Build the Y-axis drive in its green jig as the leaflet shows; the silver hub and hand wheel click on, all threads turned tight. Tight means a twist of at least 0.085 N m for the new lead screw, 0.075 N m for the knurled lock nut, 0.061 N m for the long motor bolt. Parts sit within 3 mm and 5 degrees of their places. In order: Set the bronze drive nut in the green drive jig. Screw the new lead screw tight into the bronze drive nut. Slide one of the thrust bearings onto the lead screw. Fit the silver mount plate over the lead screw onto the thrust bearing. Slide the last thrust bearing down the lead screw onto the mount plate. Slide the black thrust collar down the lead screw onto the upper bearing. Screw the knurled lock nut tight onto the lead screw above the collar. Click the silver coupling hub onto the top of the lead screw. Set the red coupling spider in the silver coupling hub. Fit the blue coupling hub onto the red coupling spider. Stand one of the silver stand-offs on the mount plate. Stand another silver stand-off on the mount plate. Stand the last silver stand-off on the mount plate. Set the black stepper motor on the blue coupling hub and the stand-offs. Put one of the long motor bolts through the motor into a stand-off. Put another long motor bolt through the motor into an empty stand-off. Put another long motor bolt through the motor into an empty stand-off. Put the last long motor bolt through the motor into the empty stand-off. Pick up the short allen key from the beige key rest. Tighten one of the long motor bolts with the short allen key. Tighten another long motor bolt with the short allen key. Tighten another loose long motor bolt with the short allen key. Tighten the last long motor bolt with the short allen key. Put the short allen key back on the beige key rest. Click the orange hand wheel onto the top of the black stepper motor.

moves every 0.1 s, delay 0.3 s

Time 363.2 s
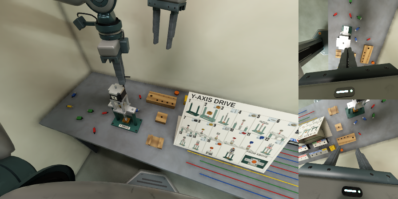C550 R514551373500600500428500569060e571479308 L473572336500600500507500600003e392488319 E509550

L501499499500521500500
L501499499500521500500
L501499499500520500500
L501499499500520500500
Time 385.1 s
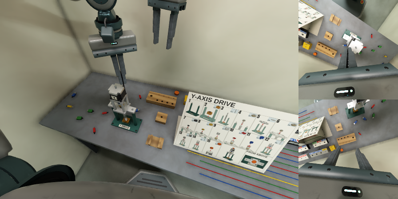C550 R514551373500600500428500569060e571479308 L474571336500600500410500456003e395481314 E509550

L500502499
L501503499
L501503498
L501503498
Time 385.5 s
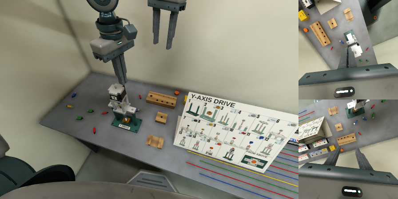C549 R514551373500600500428500569060e570479308 L474571336500600500443500418003e398475311 E509550

L501502498500500500500
hold
hold
L501500498500524500500
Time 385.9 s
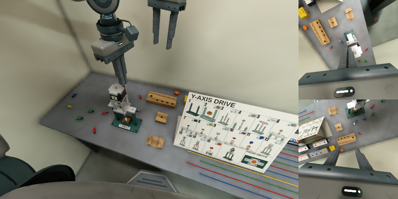C550 R514551373500600500428500569060e571479308 L474572336500600500447500415003e398475311 E509550

L501500498500547500500e491519513
L500500498500565500500
L500500499499570499500
L500500499499572499500e488529517
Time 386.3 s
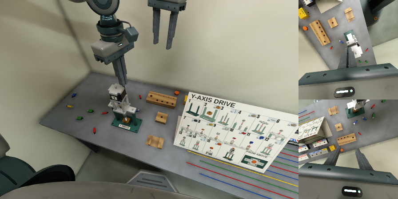C549 R514551373500600500428500569060e571479308 L474573336500600500442500418003e398476312 E509550

L500500499499572499500
L500500499500572499500
L500500499500571500500e493525514
L500500499500571500500
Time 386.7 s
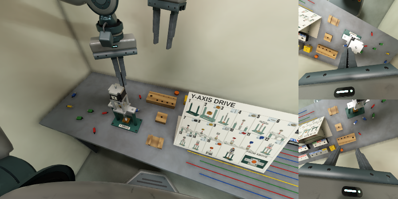C550 R514551373500600500428500569060e571479308 L474573336500600500401500484003e394485317 E509550

L500500499500571500500e495523512
L501500500500572499500
L501500500499572499500e497522512
L501500500499572500500
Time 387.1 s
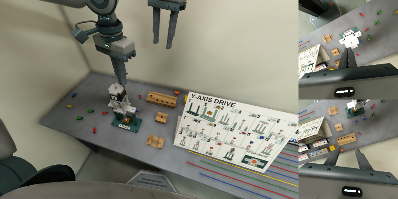C550 R514551373500600500428500569060e571479308 L473573336499600500423500564003e391493322 E509550

L501500500500571500500
L501500499500571500500e499521510
L502500499500571500500
L502500499499571500500e501519510
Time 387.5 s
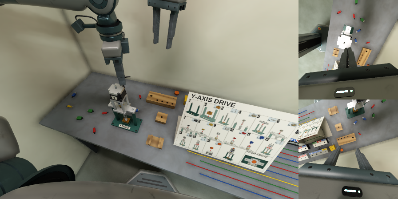C550 R514551373500600500428500569060e571479308 L473573336500600500499500600003e390500325 E509550

L502500499499572500500
L502500499499572500500e501520510
L502500499500572500500
L502500499500571500500e503519509
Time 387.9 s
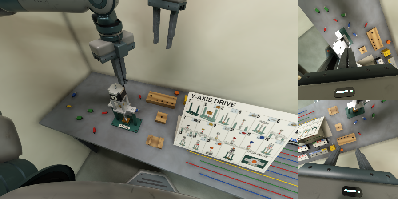C550 R514551373500600500428500569060e571479308 L474573337500600500574500567003e389507328 E509550

L502500498500571500500
L502500498500571500500e503517508
L502500498500569500500
L502500498500557500500
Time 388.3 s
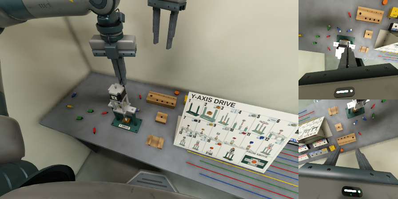C550 R514551373500600500428500569060e571479308 L474573337500600500599500488003e390513331 E509550

L501499498500541500500
L501499498500523500500
L501498499
L501495499
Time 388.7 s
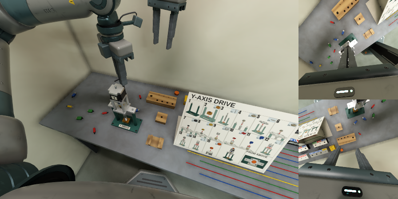C550 R514551373500600500428500569060e571479308 L474573337500600500566500425003e391519334 E509550

L501492499500497500500e501493498
L501492499500476501500e499487496
L501495499500453501500e499485495
L501497499500437500500e498486494
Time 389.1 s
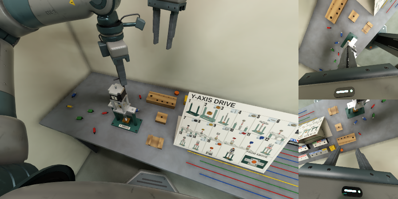C550 R514551373500600500428500569060e571479308 L474573336500600500543500410003e391521335 E509550

L500498499500431500500
L499499499500429500500e497484492
L500499499500428500500
L500499499501428500500
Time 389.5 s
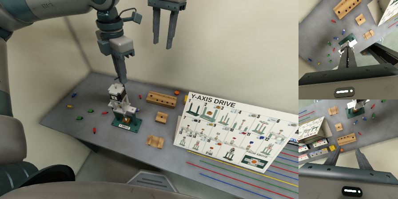C550 R514551373500600500428500569060e571479308 L474571337500600500577500436003e391515333 E509550

L500499498501428500500e499484492
L500499498500429500500e500481491
L500499498500429500500
L500499498500428500500
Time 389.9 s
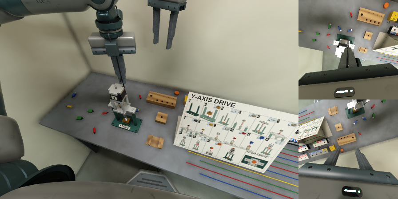C550 R514551373500600500428500569060e571479308 L474571337500600500599500516003e390510330 E509550

L501499498500428500500e502482491
L501499498500428500500
L501498498500429500500e503479489
L501498497500429500500
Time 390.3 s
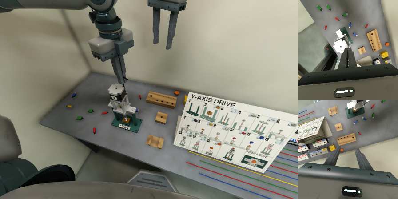C550 R514551373500600500428500569060e571479308 L473571336500600500552500585003e389504327 E509550

L501498497500428501500
L501499498500428501500e506478489
L502499498501428501500
L502499498501429501500
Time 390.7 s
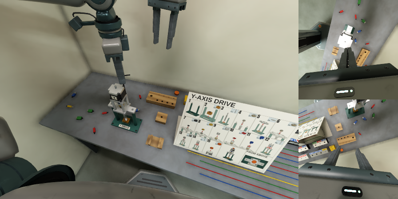C550 R514551373500600499428500569060e571479308 L473571336500600499480501598003e390496323 E509550

L502499498501429500500e509477488
L502499498500428500500
L502499499500428500500e512474485
L502499499500428500500
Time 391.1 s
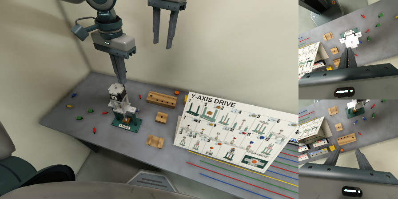C550 R514551373500600499428500569060e571479308 L474571336500600500413500549003e392488319 E509550

L502499500501431501500
L502500499500444501500e510486493
L501501499500461500500e504498501
L500502499500479500500
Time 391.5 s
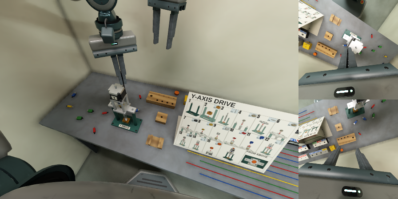C550 R514551373500600499428500569060e571479308 L474571336500600499410500456003e396479313 E509550

L500502499
L501503499
L501503498
hold
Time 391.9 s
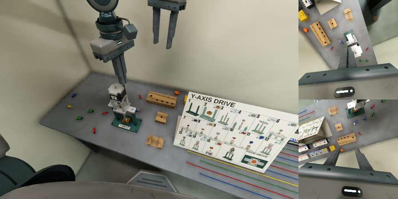C549 R514551373499600500428500569060e570479308 L474571336500600500445500416003e397476312 E509550

L501501499
L501500499
hold
hold
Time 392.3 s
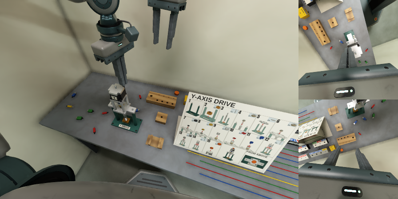C550 R514551373500600500428500569060e571479308 L474573336500600500447500415003e398476312 E509550

L501500498500523500500
L501500498500547500500
L500500498500565500500
L500500498500570499500
L500500499499571499500e488528516
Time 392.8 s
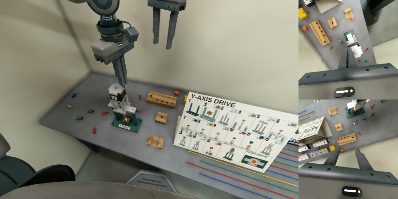C549 R514551373500600500428500569060e571479308 L474573336500600500442500418003e397477313 E509550

L500500499499572499500
L500500499500572499500
L500500499500572499500e493525513
L500500499500571499500
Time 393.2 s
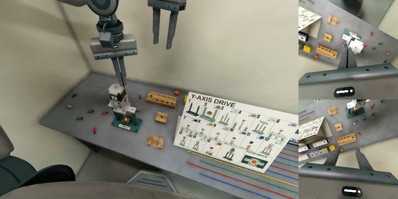C550 R514551373500600500428500569060e571479308 L474573336500600500401500484003e393486318 E509550

L500500499500571500500
L501500500500572500500e497523512
L501500500500572500500
L501500500499572500500e497520510
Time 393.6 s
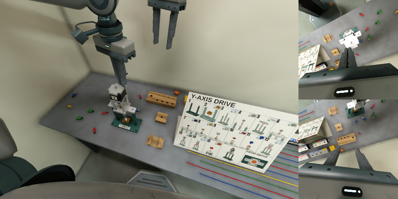C550 R514551373500600500428500569060e571479308 L473573336500600500417500556003e391494322 E509550

L501500500499571499500
L501500500499571499500
L502500499500571500500e500522511
L502500499500572500500
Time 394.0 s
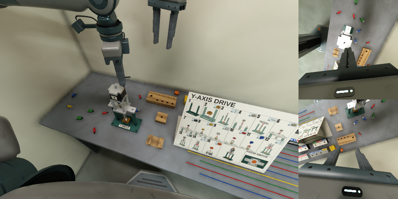C550 R514551373500600500428500569060e571479308 L473573336499600500488500599003e390501326 E509550

L502500499500572500500e502517509
L502500499500572500500
L502500499500571500500
L502500498500571500500e502518508
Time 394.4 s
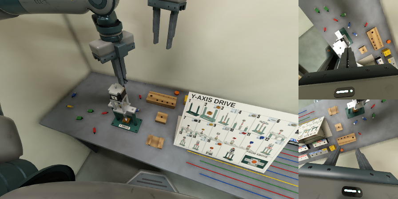C550 R514551373500600500428500569060e571479308 L474573337500600500575500567003e389508329 E509550

L502500498500571500500
L502500498500572500500
L502500498500569500500e505517508
L502500498500557500500
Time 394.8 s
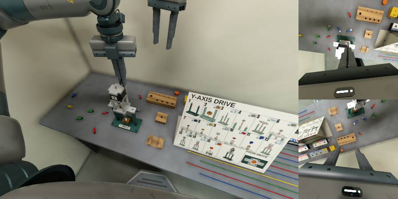C550 R514551373500600500428500569060e571479308 L474573337500600500599500487003e390515332 E509550

L501500498500541500500
L501499498500523500500
L501498499
L501495499
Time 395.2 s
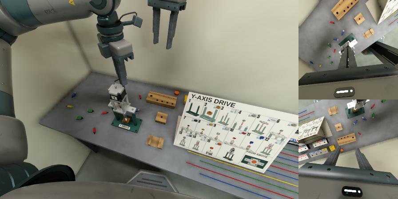C550 R514551373500600500428500569060e571479308 L474573337500600500566500424003e391520334 E509550

L501492499500497501500
L501491499500476501500
L501493499501453501500e499484495
L500498499501436500500e497482492
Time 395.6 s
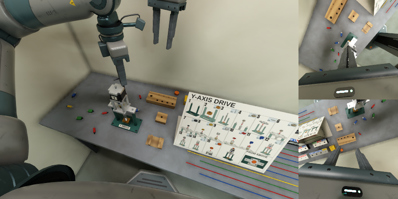C550 R514551373500600500428500569060e571479308 L474573336500600500542499409003e391521335 E509550

L500499499501429500500
L500499499500427500500
L500499499500427500500e497483492
L500499499500427500500
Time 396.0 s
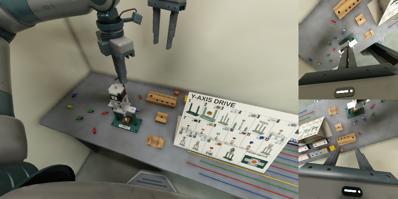C550 R514551373500600500428500569060e571479308 L474571337499600500577500436003e391517333 E509550

L500498499500427500500
L500498498500427500500e498483491
L500499498500427500500
L500499498501427500500e500480490
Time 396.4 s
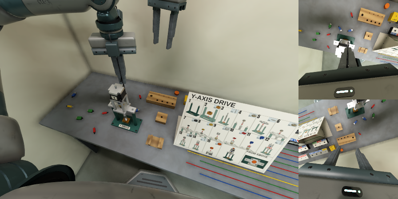C550 R514551373500600499428500569060e571479308 L474571337500600500598500518003e390510330 E509550

L500499497501428500500
L501499497501428500500
L501499497500430500500e502482491
L501500498500443500500
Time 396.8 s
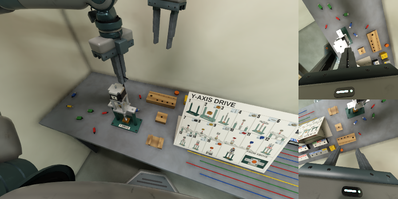C550 R514551373500600500428500569060e571479308 L473571337500600499550501587003e390504327 E509550

L501501499500460500500
L501502499500479500500
L501502499500491500500
L501502498
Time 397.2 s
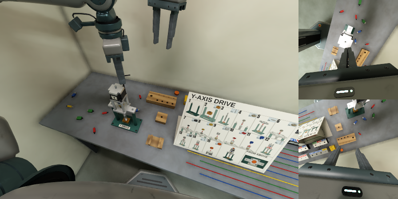C550 R514551373500600500428500569060e571479308 L473571336500600500471500596003e390498324 E509550

L501503498
L501503498
hold
hold
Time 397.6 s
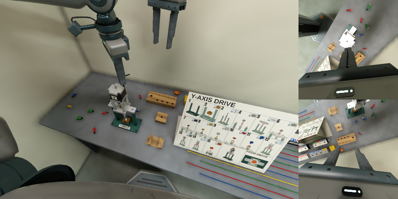C550 R514551373500600500428500569060e571479308 L473572336500600500453500588003e390497323 E509550

hold
L501500499
L501498499
L500498498
hold
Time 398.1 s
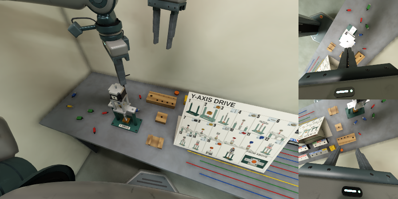C549 R514551373500600500428500569060e571479308 L473572336500600500453500588003e390497324 E509550

L500499498
L501500498
L501501499
L501502499
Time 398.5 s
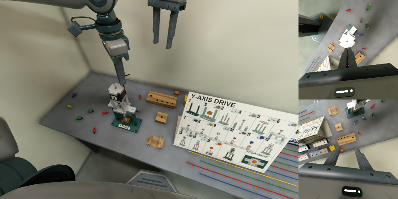C550 R514551373500600499428500569060e571479308 L473572336500600500453500588003e390497323 E509550

L501502499
hold
hold
L501500499
L501498499
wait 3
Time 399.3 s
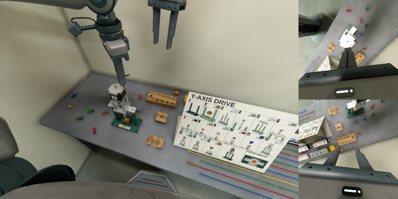C549 R514551373500600500428500569060e571479308 L473572336500600500453500589003e390497324 E509550

L501500498
L501502499
L501503499
hold
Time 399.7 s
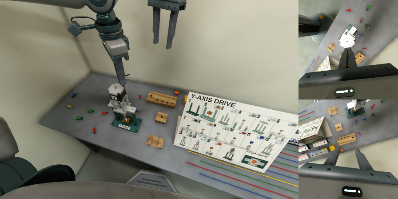C550 R514551373500600500428500569060e571479308 L473572336500600500454500589003e390497323 E509550

hold
L501501499500490500500e502496499
L501501499500483500500
L501500499500490500500
L501500499501504500500
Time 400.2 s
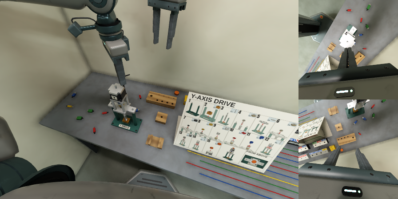C549 R514551373500600500428500569060e571479308 L473572336500600500453500589003e390497324 E509550

L501500499501515500500
L501500499500520500500
L501500499500520500500
L501500498500515500500
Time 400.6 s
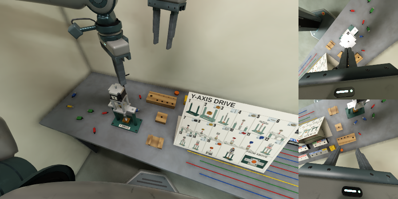C549 R514551373500600500428500569060e571479308 L473572336500600499443501582003e390496323 E509550

L501500498500501500500
L501500498500488500500e502496498
L501501498500486500500
hold
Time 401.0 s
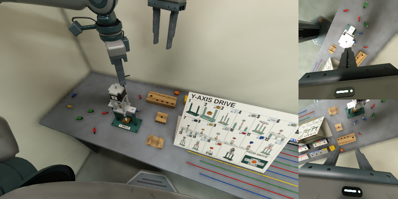C550 R514551373500600500428500569060e571479308 L473572336500600500463500593003e390498324 E509550

L501502498
hold
hold
L501500499500522500500
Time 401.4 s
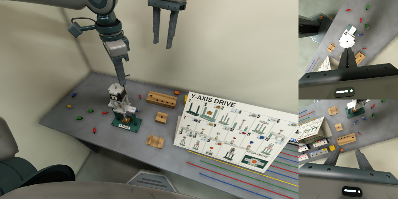C550 R514551373500600500428500569060e571479308 L473572336500600500455500589003e390497323 E509550

L501500499500544500500
L501500500499560500500e499519511
L501500500499565500500
L501500500499567500500
